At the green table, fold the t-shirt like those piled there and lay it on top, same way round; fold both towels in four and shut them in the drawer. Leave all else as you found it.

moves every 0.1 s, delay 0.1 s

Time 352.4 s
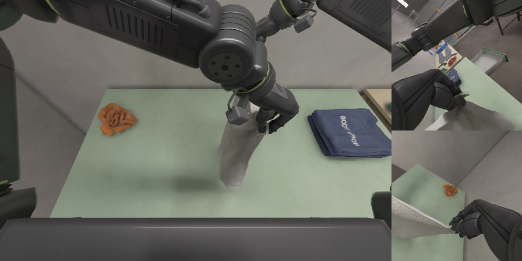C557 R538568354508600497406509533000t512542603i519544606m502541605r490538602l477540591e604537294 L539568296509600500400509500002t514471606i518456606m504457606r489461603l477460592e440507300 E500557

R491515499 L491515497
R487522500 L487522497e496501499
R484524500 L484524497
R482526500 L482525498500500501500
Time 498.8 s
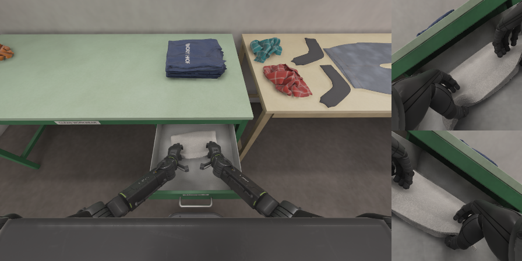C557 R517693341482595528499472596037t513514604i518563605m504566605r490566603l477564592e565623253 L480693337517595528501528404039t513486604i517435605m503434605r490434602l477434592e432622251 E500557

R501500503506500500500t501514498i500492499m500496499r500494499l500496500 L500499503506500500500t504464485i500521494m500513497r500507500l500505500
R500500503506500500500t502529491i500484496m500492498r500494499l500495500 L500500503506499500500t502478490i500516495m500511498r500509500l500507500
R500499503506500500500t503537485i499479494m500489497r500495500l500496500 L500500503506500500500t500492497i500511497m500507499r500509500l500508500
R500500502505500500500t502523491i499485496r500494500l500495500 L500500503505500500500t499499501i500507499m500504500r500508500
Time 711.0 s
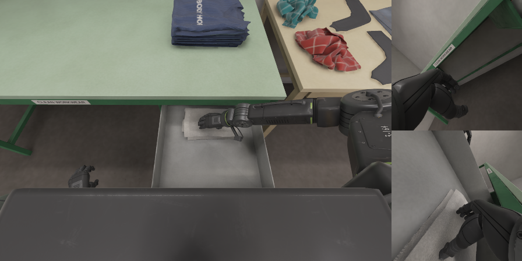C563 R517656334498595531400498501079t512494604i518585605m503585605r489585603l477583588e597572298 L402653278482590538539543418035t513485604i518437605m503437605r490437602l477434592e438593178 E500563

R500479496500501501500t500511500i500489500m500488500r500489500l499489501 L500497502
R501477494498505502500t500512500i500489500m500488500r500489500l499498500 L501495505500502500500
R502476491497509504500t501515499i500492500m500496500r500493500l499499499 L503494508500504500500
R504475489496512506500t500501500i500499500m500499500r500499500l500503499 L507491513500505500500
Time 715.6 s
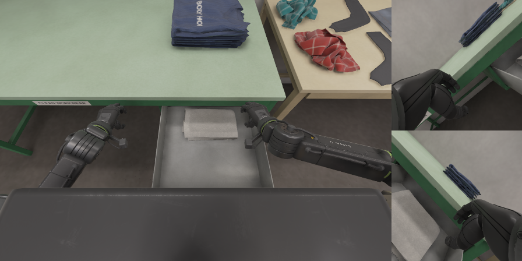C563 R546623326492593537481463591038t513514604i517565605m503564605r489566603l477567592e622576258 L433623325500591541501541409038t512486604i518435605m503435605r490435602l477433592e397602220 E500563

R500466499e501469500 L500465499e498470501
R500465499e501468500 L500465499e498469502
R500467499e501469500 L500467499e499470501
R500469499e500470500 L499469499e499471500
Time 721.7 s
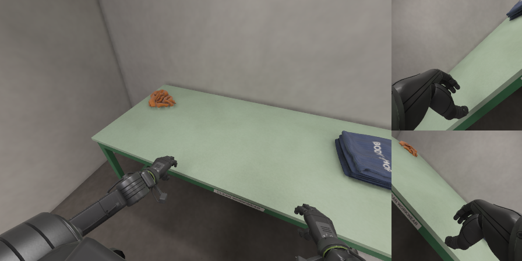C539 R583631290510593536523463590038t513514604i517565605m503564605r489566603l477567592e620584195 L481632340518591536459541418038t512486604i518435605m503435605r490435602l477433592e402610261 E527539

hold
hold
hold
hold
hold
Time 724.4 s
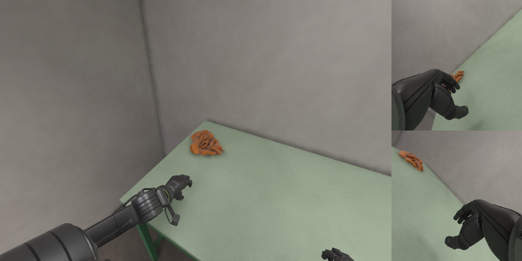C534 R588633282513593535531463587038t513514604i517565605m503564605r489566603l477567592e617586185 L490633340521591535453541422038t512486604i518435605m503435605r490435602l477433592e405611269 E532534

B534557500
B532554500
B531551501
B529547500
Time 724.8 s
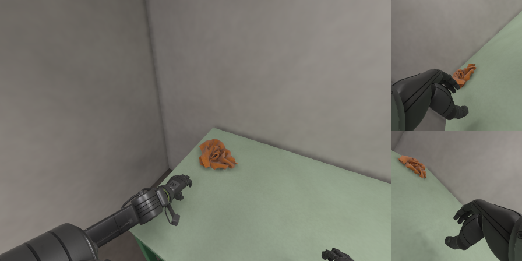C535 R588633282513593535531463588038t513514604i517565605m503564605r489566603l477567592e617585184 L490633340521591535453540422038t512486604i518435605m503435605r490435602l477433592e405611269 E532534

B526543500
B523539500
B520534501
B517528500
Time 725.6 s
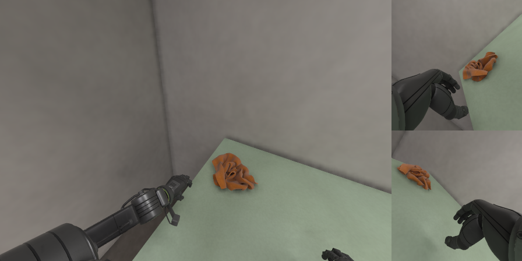C535 R588633282513593535531463588038t513514604i517565605m503564605r489566603l477567592e617585184 L490633340521591535453540422038t512486604i518435605m503435605r490435602l477433592e405611268 E532534

hold
hold
hold
hold
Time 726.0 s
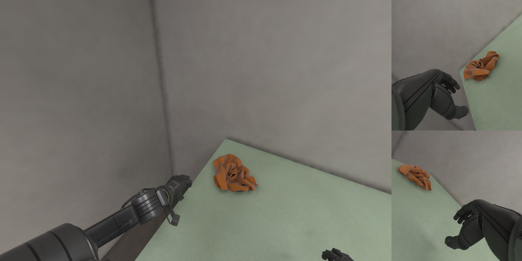C534 R588633282513593535531463587038t513514604i517565605m503564605r489566603l477567592e617586185 L490633340521591535453541422038t512486604i518435605m503435605r490435602l477433592e405611269 E532534

hold
hold
hold
hold
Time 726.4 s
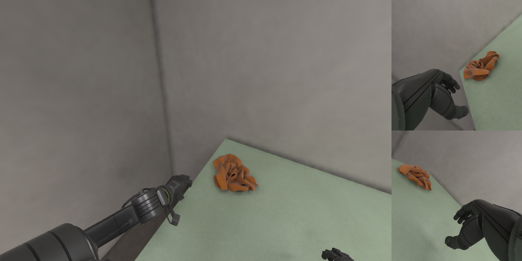C534 R588633282513593535531463587038t513514604i517565605m503564605r489566603l477567592e617586185 L490633340521591535453541422038t512486604i518435605m503435605r490435602l477433592e405611269 E532534

E488505
E462516
E431530
E411539
E413539
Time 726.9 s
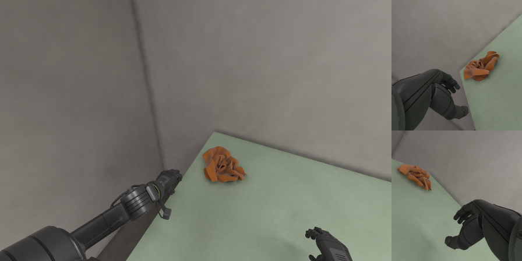C538 R580632293508593536520463591038t513514604i517565605m503564605r489566603l477567592e621584200 L476632339516591537463541416038t512486604i518435605m503435605r490435602l477433592e401610257 E524538

E436528
hold
hold
hold
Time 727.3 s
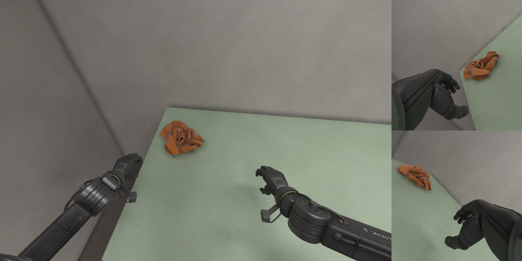C545 R557629316497593537491463592038t513514604i517565605m503564605r489566603l477567592e624581239 L444629327504591540490541409038t512486604i518435605m503435605r490435602l477433592e396607227 E507545

hold
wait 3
R500503499e500503500 L500503499e500503500
R500510499e500511500 L500510499e500511500
R500519499e500520500 L500520499e500520500
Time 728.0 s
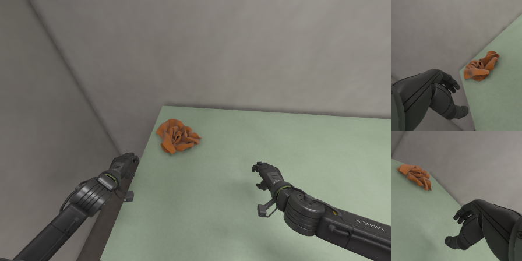C546 R555629317496593537490463592038t513514604i517565605m503564605r489566603l477567592e624581242 L442629327504591540491541409038t512486604i518435605m503435605r490435602l477433592e396607225 E506546

R500528499e500527500 L500528499e501527499
R500532499e499531500 L500532499e502530499
R500532499e499531500 L500532499e501530499
R500527499e500529500 L500527499e499529501
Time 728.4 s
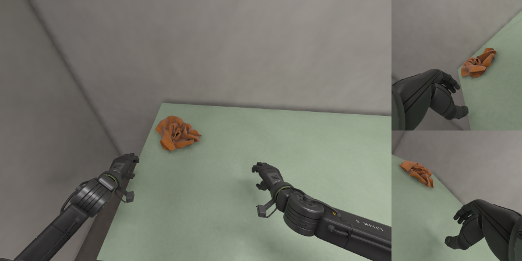C546 R555629317496593537490463592038t513514604i517565605m503564605r489566603l477567592e624582242 L442630327504591540491541409038t512486604i518435605m503435605r490435602l477433592e397607225 E506546

R500518499e501521501 L499518499e498522501
Le498513501
hold
hold
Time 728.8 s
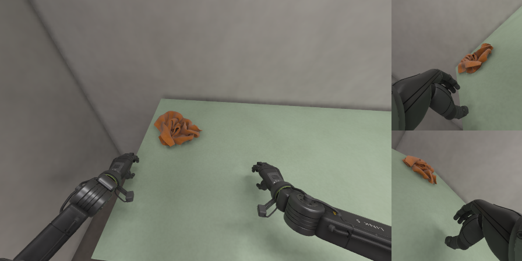C546 R555628317496593537490463592038t513514604i517565605m503564605r489566603l477567592e624581242 L442629327504591540492541409038t512486604i518435605m503435605r490435602l477433592e396607225 E506546

hold
R492496511500500503500t500501500m500499500r500498500l500498500
R485493524500499507500t500505500i500496500m500495500r500494500l500494500
R480490534500499509500
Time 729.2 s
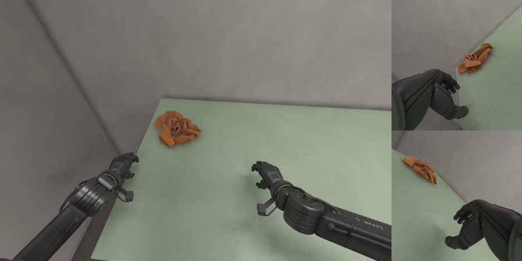C546 R554628318495593537490463592037t513514605i517565605m503564605r489565603l477565592e624581242 L442629327504591540491541409038t512486604i518435605m503435605r490435602l477433592e396607225 E506546

R478489538500499510500t500505500i500496500m500495500r500494500l500495500
R477489538500499511500t500504500i500496500m500495500r500495500l500496500
R477490538500499511500t500504500i500496500
R477491537500499511500i500496500
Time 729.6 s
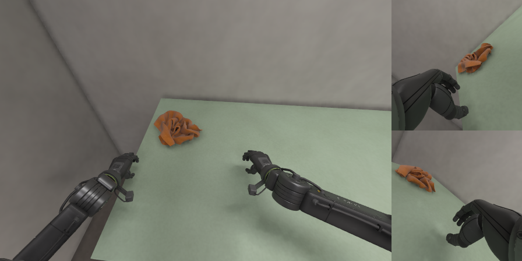C546 R547625330484592536493462592025t513520605i517559605m503557605r489557603l476559592e620586250 L442629326504591540491541409038t512486604i518435605m503435605r490435602l477433592e396607225 E506546

R477492537500499511500t500509498i500496499m500498499
R477493535500499511500t500501500i500499500m500499500
R478494535500499511500t501508498i500497499m500498499e482508526
R478495534500499511500t502516495i500492498m500495499e481507525
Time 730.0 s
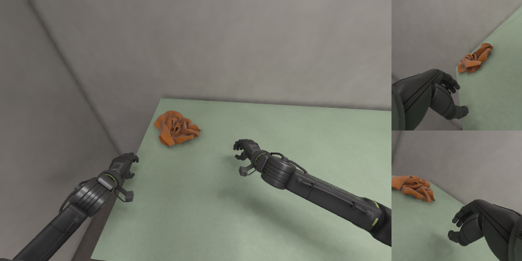C546 R539623342473590535497462593017t513525604i517556605m503555605r489556603l476558592e614590258 L442629326504591540492541409038t512486604i518435605m503435605r490435602l477433592e396607225 E506546

R479497533500499511500t500497501i500500501m500501501e480507524
R478498532500499511500t499492502m500502501e479508523
R478499531500500510500e478508523
R478500531500500509500
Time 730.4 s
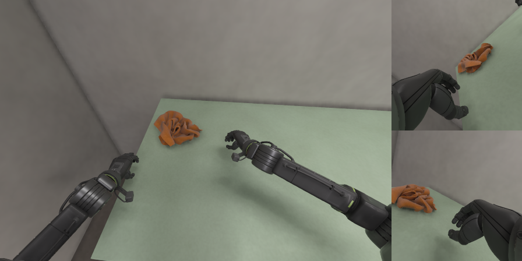C546 R532622352462586534500463593016t513526604i517554605m503555605r489556603l476558592e608593266 L442629326504591540492541409038t512486604i518435605m503435605r490435602l477433592e397607225 E506546

R479501530500500508500
R479501530500499507500
R479502529500499507500
R479503528500499508500
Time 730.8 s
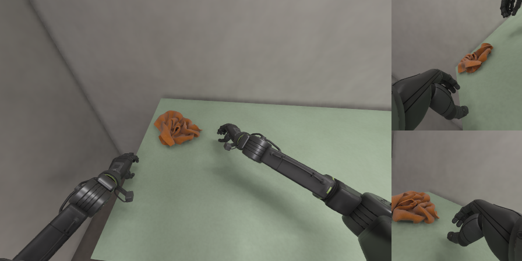C546 R525622362455583534503464593019t513523604i517555606m503555605r489556603l476558592e601595273 L442629326504591540492541409038t512486604i518435605m503435605r490435602l477433592e397607225 E506546

R480503527500500508500
R480504527500500508500
R480505527500500508500
R480506526500500508500
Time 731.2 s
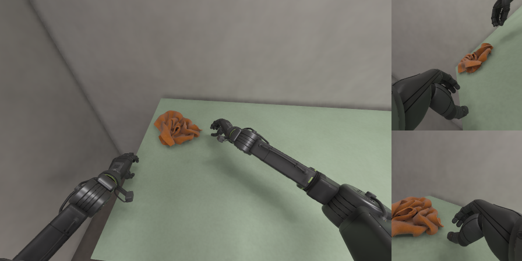C546 R518624371448579533505464593019t513523604i517555606m503555605r489556603l476558592e593596279 L442629326504591540492541409038t512486604i518435605m503435605r490435602l477433592e397607225 E506546

R480507525500500507500
R481508524500500507500
R482508523500499507500 L501499499
R487506516
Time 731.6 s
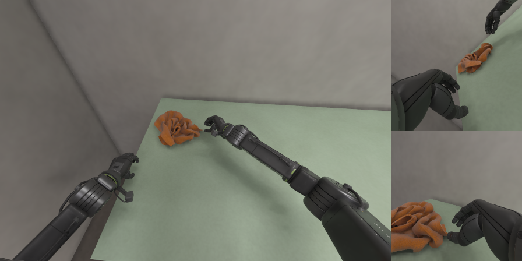C546 R512626379441574532507465594019t513523604i517555606m503555605r489556603l476558592e584597284 L442629326504591540492541409038t512486604i518435605m503435605r490435602l477433592e397607225 E506546

R493503509500500503500
hold
hold
hold
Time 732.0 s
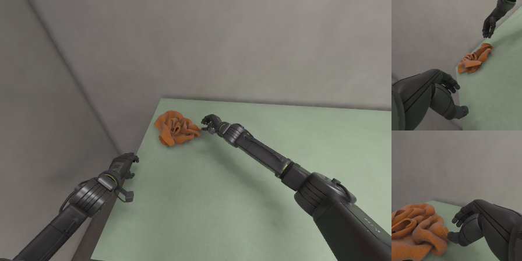C546 R509627383439572532508466594019t513523604i517555606m503555605r489556603l476558592e579597287 L442629326504591540492541409038t512486604i518435605m503435605r490435602l477433592e397607225 E506546

hold
hold
hold
R501500499
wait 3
R498503501
R496507503
R494511504
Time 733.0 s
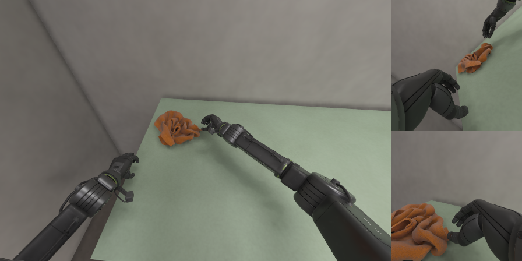C546 R509628383439572532508466594019t513523604i517555606m503555605r489556603l476558592e579597287 L442629326504591540492541409038t512486604i518435605m503435605r490435602l477433592e397607225 E506546

R493512504
R492511504
R493510504
R493510504
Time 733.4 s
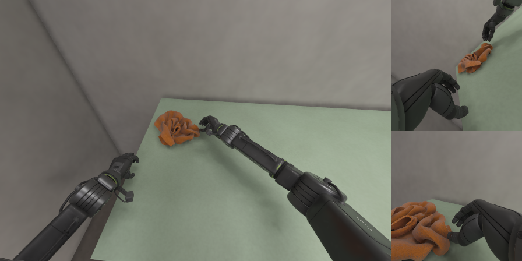C546 R507631384439572532508466594019t513523604i517555606m503555605r489556603l476558592e575598288 L442629326504591540492541409038t512486604i518435605m503435605r490435602l477433592e397607225 E506546

R493509504
R493509504
R493508504
R494507503
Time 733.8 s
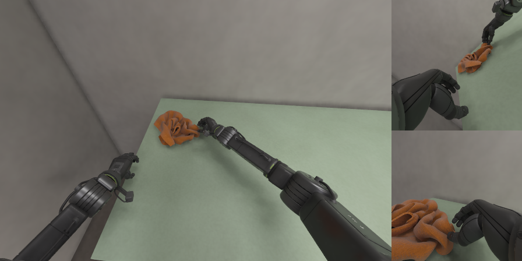C546 R504634386439572532508466594019t513523604i517555606m503555605r489556603l476558592e570598289 L442629326504591540492541409038t512486604i518435605m503435605r490435602l477433592e397607225 E506546

R495505502
hold
hold
hold
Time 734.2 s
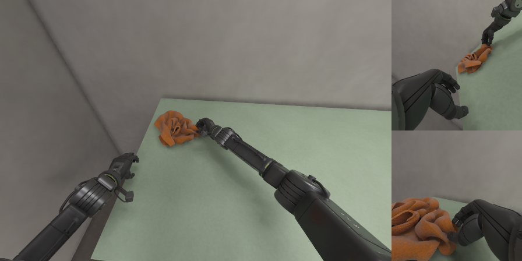C546 R502637387439572532508466594019t513523604i517555606m503555605r489556603l476558592e567598289 L442629326504591540492541409038t512486604i518435605m503435605r490435602l477433592e397607225 E506546

hold
R501499498t500503500i500496500m500497500r500496500l500497500
R501500497t500505500i500494500m500495500r500494500l500495500
R501500496t500505500i500494500m500495500r500494500l500495500
R500500495t500505500i500493500m500495500r500494499l501495500
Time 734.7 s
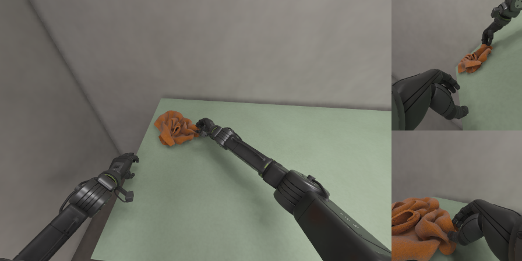C546 R502637387439572532508466594014t513525605i517552606m503553605r489553603l476555592e567598289 L442629326504591540492541409038t512486604i518435605m503435605r490435602l477433592e397607225 E506546

Rt500504500i500493500m500495500r500494499l501495500
R500500496t500504500i500493499m500495500r500494500l500495500
Rt500505500i500492498m500495500r500495500l500495500
Rt500505500m500495500r500495500l500495500
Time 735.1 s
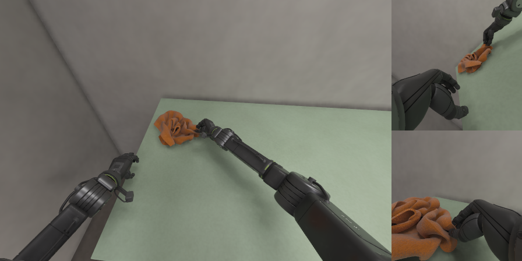C546 R502637386439572532509466594003t513530605i518545606m503547605r489546602l477549592e567599289 L442629326504591540492541409038t512486604i518435605m503435605r490435602l477433592e397607225 E506546

Rt500507499i500494498m500494499r500494500l500495500
Rt500506499m500494499l500495500
Rt501511497i499494498m500497499l500495500
Rt503526489i498486494m501493496
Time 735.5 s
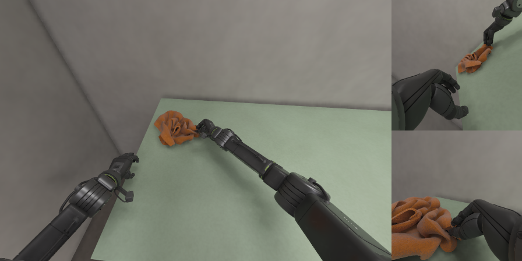C546 R502637386439572532508466594000t512530606i518543606m503542606r489539602l476543592e568599288 L442629326504591540492541409038t512486604i518435605m503435605r490435602l477433592e397607225 E506546

Rt505539478i497479489m502490493
Rt506542474i497477487m502488493
hold
Rm503490494
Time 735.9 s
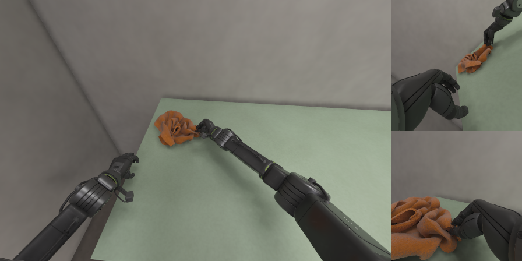C546 R502637386439572532508466594000t512534605i518543606m502541605r489538602l476540592e568599288 L442629326504591540492541409038t512486604i518435605m503435605r490435602l477433592e397607225 E506546

Rt506538475
hold
Ri496477488
hold
R501499498
R503495498t506539475i496477487m502489494
R505491497
